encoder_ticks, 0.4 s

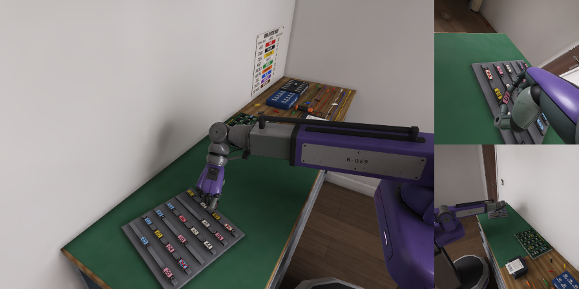R joints 3 82 97 37 -88 -102, 599 84 45, 2 1 -100, -10 99 1, 11, tips 17 25 105, 17 69 106, 7 33 75, -8 29 67, -17 31 60. Torso joints 674. Base. Camera 393 607 654, 30 -78 -55, -93 -37 2
2081,2985,97,2472,1043,886,11,17,25,105,17,69,106,7,33,75,-8,29,67,-17,31,60,674,0,0,2048

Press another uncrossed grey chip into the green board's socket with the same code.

2209,2977,49,2473,1223,1122,0,18,39,100,20,55,99,7,32,72,-9,29,64,-16,31,58,674,0,0,2048
